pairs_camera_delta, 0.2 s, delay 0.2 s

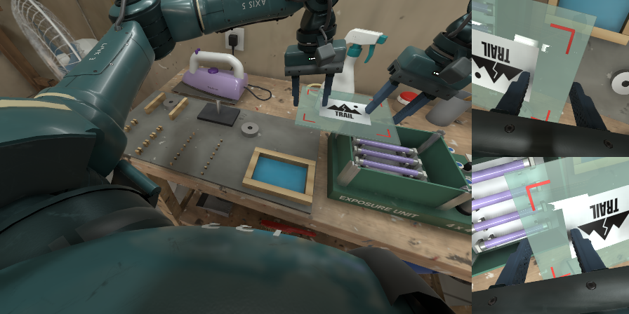R 334 -100 424, -21 57 79, -92 -38 4, 53. L 181 -138 457, 21 67 71, -93 -9 36, 54. Base. Head 36 50. Camera 430, 0 -64 -77

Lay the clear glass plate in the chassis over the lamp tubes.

R: position x=-14 y=-4 z=+1 rotation rx=+0.9 ry=-1.9 rz=+0.7 grip=-4 | L: position x=+8 y=+2 z=-6 rotation rx=-0.6 ry=+2.0 rz=-1.1 grip=-4 | base forward=+7 left=-49 turn_left=-2.7 | head pan=-0.2 tilt=+0.0
